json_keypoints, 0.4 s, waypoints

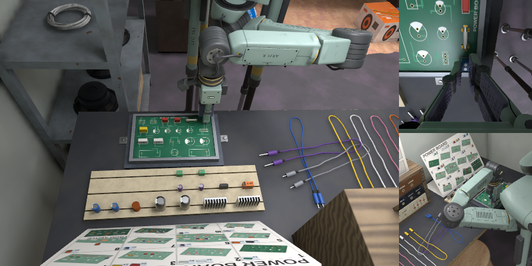R 508 -23 49, 0 1 -100, -97 -25 0, 11. Base. Camera 1051 11 694, -59 -5 -81, -18 98 6
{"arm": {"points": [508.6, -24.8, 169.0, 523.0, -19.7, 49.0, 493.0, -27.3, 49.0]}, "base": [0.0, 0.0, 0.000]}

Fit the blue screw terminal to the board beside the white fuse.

{"arm": {"points": [508.5, -24.8, 158.8, 517.8, -21.0, 38.8, 498.3, -26.0, 38.8]}, "base": [-0.3, 0.1, 0.000]}
